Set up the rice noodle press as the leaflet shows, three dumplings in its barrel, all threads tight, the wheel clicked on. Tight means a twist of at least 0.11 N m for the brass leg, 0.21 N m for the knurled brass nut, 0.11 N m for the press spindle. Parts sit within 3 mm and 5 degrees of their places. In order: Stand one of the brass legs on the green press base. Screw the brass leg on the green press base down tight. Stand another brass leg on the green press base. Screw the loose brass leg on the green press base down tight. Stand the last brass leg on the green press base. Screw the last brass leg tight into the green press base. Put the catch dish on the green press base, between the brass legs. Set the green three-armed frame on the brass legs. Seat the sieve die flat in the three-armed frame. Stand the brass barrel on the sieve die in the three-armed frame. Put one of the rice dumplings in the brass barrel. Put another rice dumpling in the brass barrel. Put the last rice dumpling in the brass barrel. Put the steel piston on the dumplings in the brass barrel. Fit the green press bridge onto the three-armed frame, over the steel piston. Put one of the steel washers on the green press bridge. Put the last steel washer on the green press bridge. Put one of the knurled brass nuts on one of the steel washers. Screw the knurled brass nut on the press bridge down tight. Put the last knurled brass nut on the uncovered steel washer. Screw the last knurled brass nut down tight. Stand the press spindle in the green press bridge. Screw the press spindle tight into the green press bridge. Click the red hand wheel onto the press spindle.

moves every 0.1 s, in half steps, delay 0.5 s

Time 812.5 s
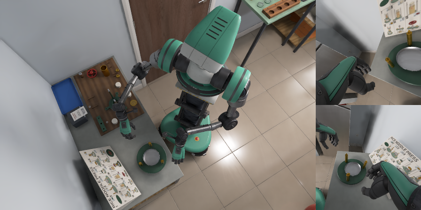C566 R440844352530595499498500400034t515522625i521571625m504571625r488572621l473574609e449819454 L504862316501600499523500597034t515478624i521429625m504429625r488428622l472426609e590833363

hold
hold
hold
B501494493
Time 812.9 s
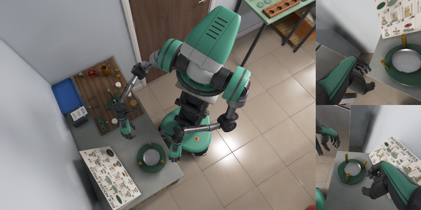C566 R440844352530595499498500400034t515522625i521571625m504571625r488572621l473574609e449819454 L501862317500600500523500597034t515478624i521429625m504429625r488428622l472426609e589832361

B501483481
B502472469
B503463459
B503456450
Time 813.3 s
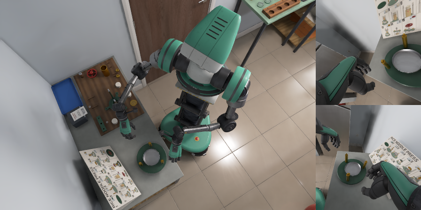C566 R440844352530595499498500400034t515522625i521571625m504571625r488572621l473574609e449819454 L501862317500600500522500597034t515478624i521429625m504429625r488428622l472426609e588832361

B502452445
L501498503 B502451444
B502453446
B502458452
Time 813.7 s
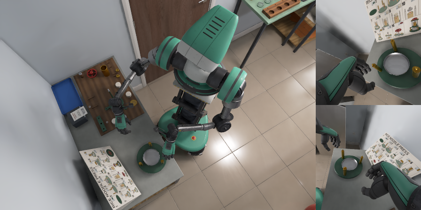C566 R425843366530595497489500401034t515522625i521571625m504571625r488572621l473574609e442819467 L483862326500600500531500595034t515478624i521429625m504429625r488428622l472426609e573832363

B502466461
B502476472
B502487485
hold
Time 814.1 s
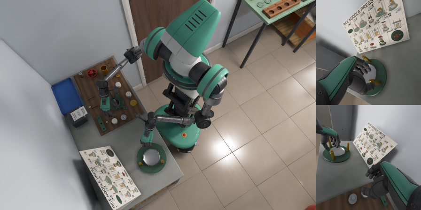C566 R398844398529595492473500404034t515522625i521571625m504571625r488572621l473574609e433819494 L449862349500600500546500589034t515478624i521429625m504429625r488428622l472426609e545832370

L508500492
hold
hold
hold
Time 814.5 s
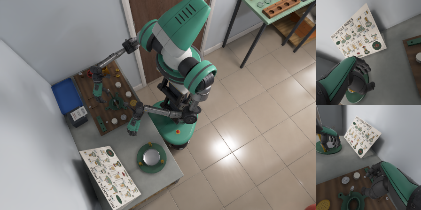C566 R387844417529595489464500407034t515522625i521571625m504571625r488572621l473574609e430819509 L433861364501600499554500584034t515478624i521429625m504429625r488428622l472426609e530832375

hold
R500500500
hold
hold
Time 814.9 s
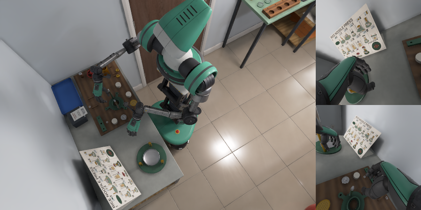C566 R388843416528595489464500407034t515522625i521571625m504571625r488572621l473574609e430819509 L434862362500600500554500584034t515478624i521429625m504429625r488428622l472426609e530832375

R499500502 L499500502
R497500512499504497500 L492500514e492496492
R494500524498510495500 L484500528e483490489
R492502536495514491500 L478498538501498503500e475494503
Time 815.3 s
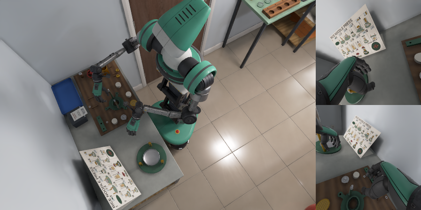C566 R387844416528595489464500407034t515522625i521571625m504571625r488572621l473574609e430819509 L434862363500600500554500584034t515478624i521429625m504429625r488428622l472426609e530832375

R490504546492518488500 L470498551504496506500e472500521
R486506555490522483500 L466502562506496511500
R484504558488524478500 L463502569509498515500
R486506559486522477500 L463502569513498521500
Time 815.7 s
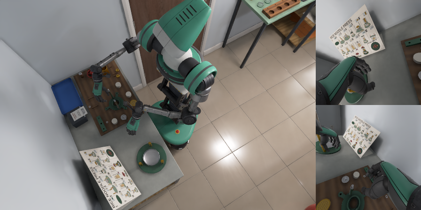C566 R387844418530595488461500408034t515522625i521571625m504571625r488572621l473574609e431819511 L432862365500600500554500584034t515478624i521429625m504429625r488428622l472426609e529831374

R488508556484522476500 L464502565515498526500
R488514549485520479500 L468502562516496528500
R491524544486518481500 L468502562518496529500
R494538534490514487500 L466504562517498531500e509508525
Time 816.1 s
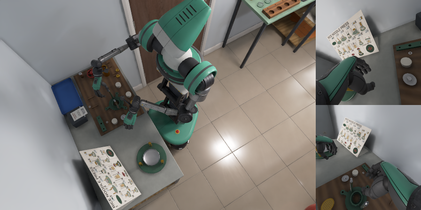C566 R384844429538589475447499415034t515522625i521571625m504571625r488572621l473574609e437820518 L424862378493600504552500586034t515478624i521429625m504429625r488428622l472426609e523832380

R496548524493508491500 L466504562516498530500e508506523
R497552512496504494500 L467504560516496530500
R498552504 L467504558516496528500
R500544500 L471502553515498526500e499502513
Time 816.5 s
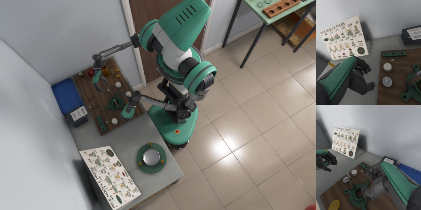C566 R382847440547578459435499424034t515522625i521571625m504571625r488572621l473574609e445822522 L416862393473595516550500587034t515478624i521429625m504429625r488428622l472426609e524834388

R502530501 L477502545512498522500e495498496
R500516500 L482502534508498516500e492498492
L488502523506500511500e493498495
L495500513504500506500e497500497
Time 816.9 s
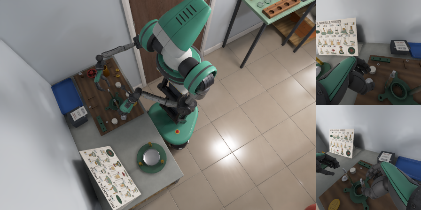C566 R381858443549574454431500427034t515522625i521571625m504571625r488572621l473574609e448824520 L408863407453584526548500588034t515478624i521429625m504429625r488428622l472426609e525835394

L498500504501500503500
hold
hold
hold
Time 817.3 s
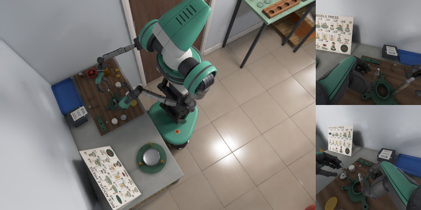C566 R381863443549574454431500427034t515522625i521571625m504571625r488572621l473574609e449825519 L403863415442575531548500588034t515478624i521429625m504429625r488428622l472426609e523835393

hold
hold
hold
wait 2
R499498502
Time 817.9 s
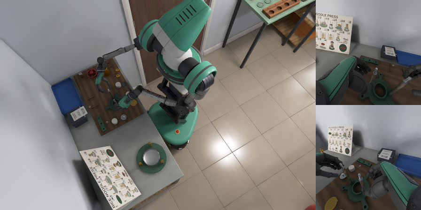C566 R381862443549574454431500427034t515522625i521571625m504571625r488572621l473574609e449825519 L403863416441574532548500588034t515478624i521429625m504429625r488428622l472426609e523835393

hold
R500500500
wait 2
R503504497 L498504499
R508510492 L494510500
R512518488 L486516503e484492491
R515524485500502500500 L482522506500502500500e475488481
R518528484 L479524509e471486481
